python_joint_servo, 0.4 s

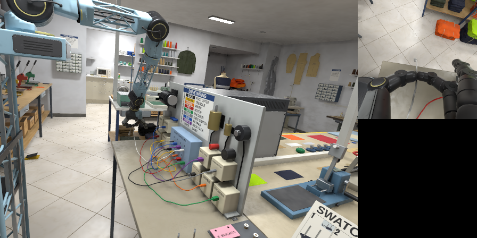R joints -6 82 30 101 -6 -11 7, 556 444 122, 6 52 -85, 99 9 13, 0, tips 0 -12 159, 30 94 177, 0 6 162, -30 101 174. Torso joints 951. Base. Camera 230 -982 565, 43 87 -24, 90 -41 11
arm.servo_j([-0.100, 1.439, 0.519, 1.764, -0.105, -0.194, 0.115])
arm.gripper.move(0.000)
arm.move_thumb(0.000, -0.012, 0.159)
arm.move_index(0.030, 0.094, 0.177)
arm.move_middle(0.000, 0.006, 0.162)
arm.move_ring(-0.030, 0.101, 0.174)
torso.move(0.951)
base.move(0.000, 0.000, 0.000)

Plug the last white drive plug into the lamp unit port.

arm.servo_j([0.050, 1.449, 0.513, 1.950, -0.119, -0.406, 0.130])
arm.move_thumb(0.000, 0.007, 0.145)
arm.move_index(0.030, 0.094, 0.176)
arm.move_middle(0.000, -0.024, 0.138)
arm.move_ring(-0.030, 0.094, 0.176)
